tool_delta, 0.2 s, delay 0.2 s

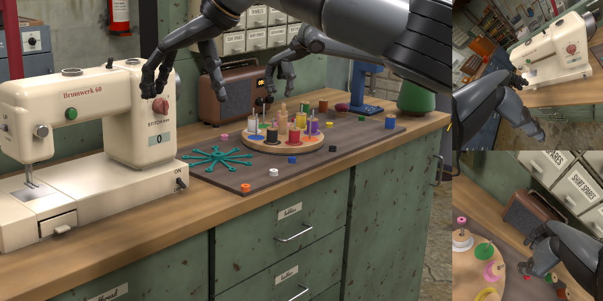R 158 412 1669, 0 100 1, -71 0 71, 40, tips 17 19 123, 26 75 125, 6 75 125, -13 40 67. L -61 242 965, 0 100 0, 95 0 -31, 96, tips 17 13 122, 29 -106 123, 6 -107 125, -18 -107 121. Camera 538, 0 34 94, 100 -1 0

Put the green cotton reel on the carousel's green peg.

R406517520500500504501t500501500i500501499m500500500r500500500 L499501500
